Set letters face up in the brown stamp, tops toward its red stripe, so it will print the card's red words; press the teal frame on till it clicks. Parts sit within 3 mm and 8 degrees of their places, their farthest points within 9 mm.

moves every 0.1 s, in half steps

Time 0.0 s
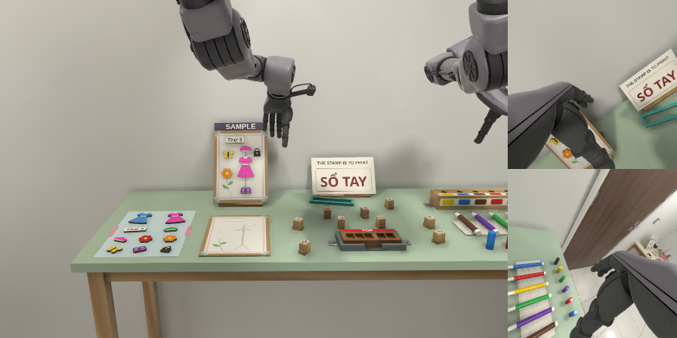C517 R644554480500600501562501421096t515488623i526605624m505606625r484606622l460602603e600504423 L521563541500600500498500400096t515512623i526395624m505394625r484394622l460398603e485495444

hold
Rm500498500
Rm500481499r501490501l500498501
Rm500456485r504458494l505476507
Rm500444462r505437467l511447495
Ri500499500m500457456r504448447l512439467
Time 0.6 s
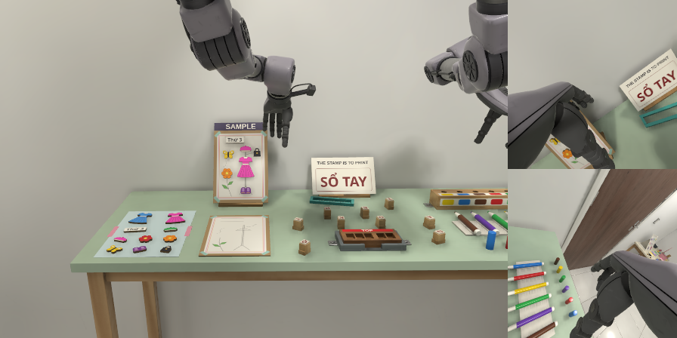C517 R644554480500600501562501421081t515488623i526605624m505562610r488564615l466576610e600504423 L521563541500600500498500400096t515512623i526395624m505394625r484394622l460398603e485495444

Rm500481468r501476456l507460453
Rr500495478l502488465
Ri500501500m500499494r500499493l499501484
Rm500500495r500500495l500501494
Rr500501496l500500496 B499499502
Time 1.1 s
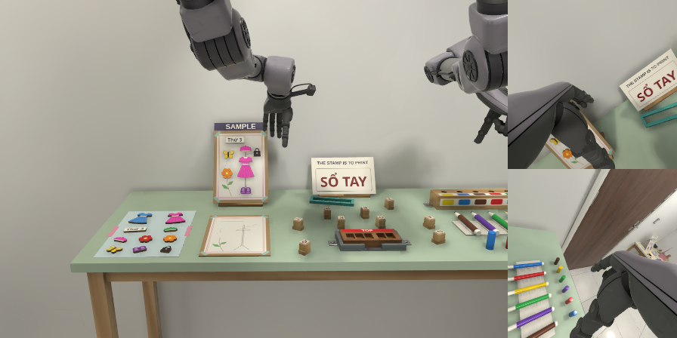C517 R644554480500600501562501421072t515488623i526605624m505543575r489540568l473538561e600504423 L521563541500600500498500400096t515512623i526395624m505394625r484394622l460398603e485495444

B498498508
B496496517
B494493526
B492491533
B490489541
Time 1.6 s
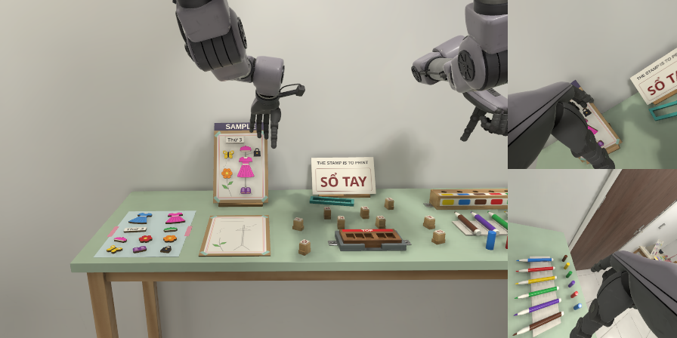C517 R638554488500600501568501427072t515488623i526605625m505544574r489540566l473537560e599504427 L510563537500600500507500400096t515512623i526395624m505394625r484394622l460398603e484495439

B489487548
B487484555
B486483561
B484482566
B484481569
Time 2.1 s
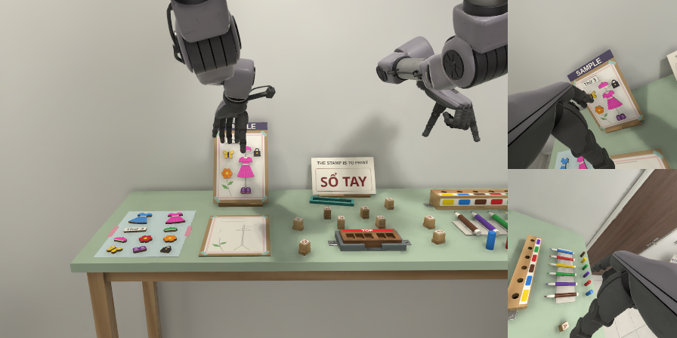C517 R621554506500600501583501444072t515488623i526605625m505544574r489540566l473537560e597504437 L485563525500600500529500404096t515512623i526395624m505394625r484394622l460398603e482495424

B483478575
B482477579
B482478579
B481478581
B482477580
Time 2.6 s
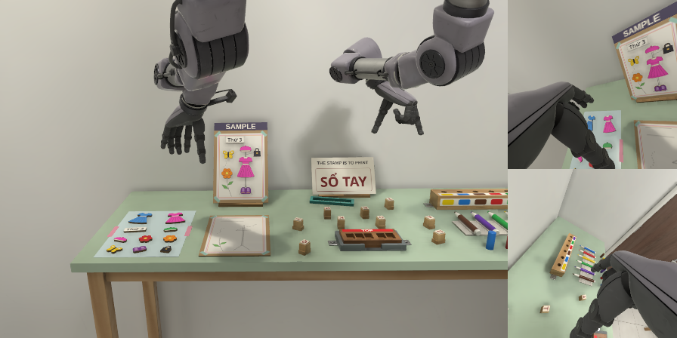C517 R593554522500600501596500472072t515488623i526605625m505544574r489540566l473537560e591504449 L458563499500600500557500418096t515512623i526395624m505394625r484394622l460398603e485495402

B482477581
B482478580
B482478577
B483479573
B483480571
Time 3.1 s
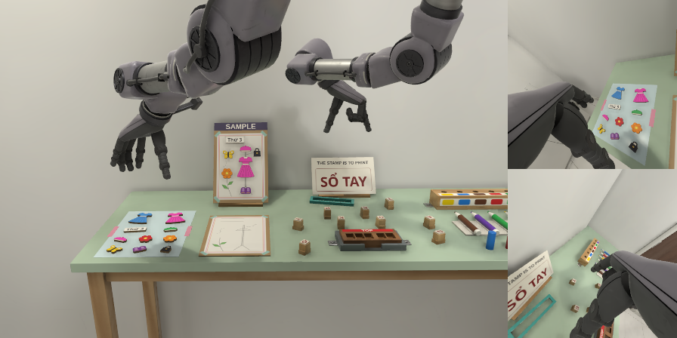C517 R565554529500600501600500499072t515488623i526605625m505544574r489540566l473537560e581504459 L441563471500600500577500436096t515512623i526395624m505394625r484394622l460398603e494495383

B485482566
B486483561
B487485555
B489487548
B490489541
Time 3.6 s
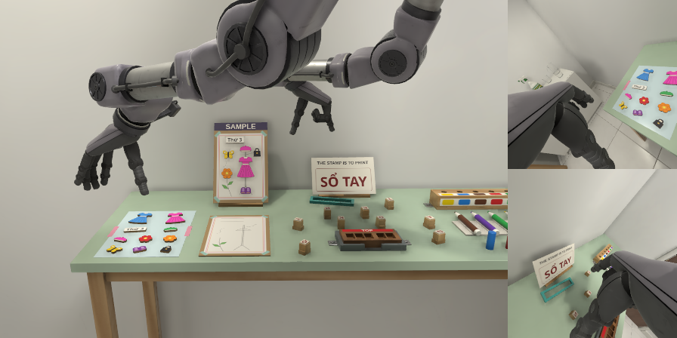C517 R539554529499600500597500523072t515488623i526605625m505544574r489540566l473537560e572504465 L432563443500600500590500456096t515512623i526395624m505394625r484394622l460398603e504495371

B492490534
B494493525
B496496517
B498498510
hold
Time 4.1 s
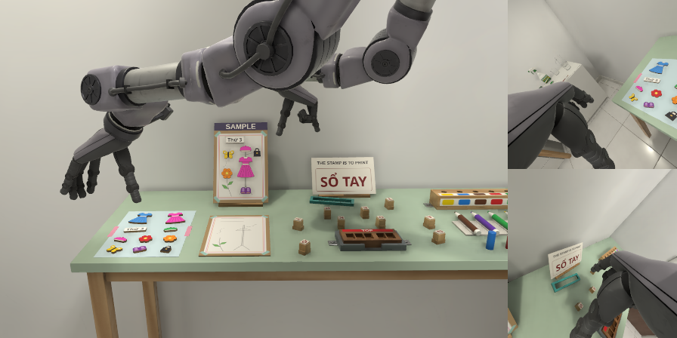C517 R531554527499600500595501530072t515488623i526605625m505544574r489540566l473537560e569504466 L431563434500600500593500463096t515512623i526395624m505394625r484394622l460398603e509495366

hold
hold
hold
hold
R500510500e500510500 L500510500e500510500
R500526500e500526500 L500526500e500526500
